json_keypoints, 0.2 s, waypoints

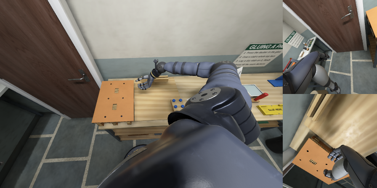R 515 -328 200, 51 81 -28, -14 -24 -96, 38, tips 14 20 125, 21 74 126, 4 73 126, -13 71 121, -27 74 109. L 379 420 299, 0 0 -100, -100 0 0, 96, tips 15 12 123, 21 -106 124, 4 -106 125, -13 -107 122, -28 -104 102. Base. Head -38 55. Camera 107 -44 765, 45 -35 -82, -61 -79 0
{"right": {"points": [453.7, -425.1, 233.8, 519.6, -320.7, 228.5, 511.2, -334.6, 172.4], "thumb": [14.3, 20.3, 124.8], "index": [21.1, 74.4, 126.1], "middle": [4.0, 72.9, 125.5], "ring": [-12.5, 71.3, 121.1], "little": [-27.4, 73.8, 109.0]}, "left": {"points": [379.5, 419.8, 418.8, 321.4, 419.8, 298.8, 437.4, 419.8, 298.8], "thumb": [15.1, 12.0, 123.1], "index": [21.1, -105.7, 124.2], "middle": [4.0, -106.2, 125.3], "ring": [-12.5, -106.9, 121.5], "little": [-28.1, -104.4, 102.2]}, "base": [0.0, 0.0, 0.000], "head": [-0.655, 0.966]}

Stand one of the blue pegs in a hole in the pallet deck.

{"right": {"points": [453.9, -425.1, 233.8, 523.9, -314.0, 256.2, 507.1, -341.4, 144.8], "thumb": [15.3, -11.6, 123.1], "index": [24.0, 105.6, 124.7], "middle": [6.2, 106.1, 125.7], "ring": [-9.7, 40.3, 66.4], "little": [-21.5, 38.9, 61.1]}, "left": {"points": [379.6, 419.8, 418.9, 321.6, 419.9, 298.9, 437.6, 419.9, 298.9]}, "base": [-0.1, 0.0, 0.001], "head": [-0.650, 0.965]}
